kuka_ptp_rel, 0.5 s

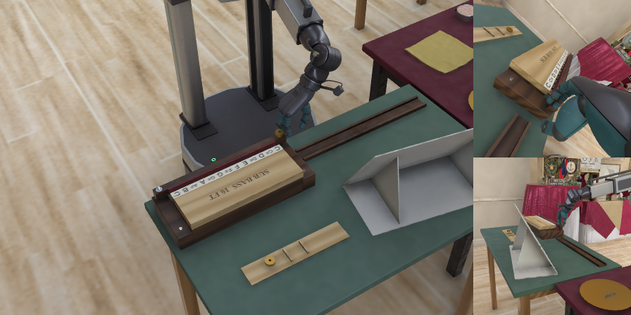R joints 7 77 142 -38 -76 92, 664 -187 107, -1 0 -100, 0 -100 0, 32, tips 15 23 122, 24 71 122, 6 68 121, -9 31 78, -18 32 70. Torso joints 696. Base. Camera 1779 -905 1334, -64 30 -71, 48 87 -7

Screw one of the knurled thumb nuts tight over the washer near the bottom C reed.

PTP_REL {A1 2.05, A2 0.11, A3 4.6, A4 -0.01, A5 1.15, A6 -1.70}
GRIP(36.6)
SET_middle({middle_x 1.3, middle_y 4.8, middle_z 1.1})
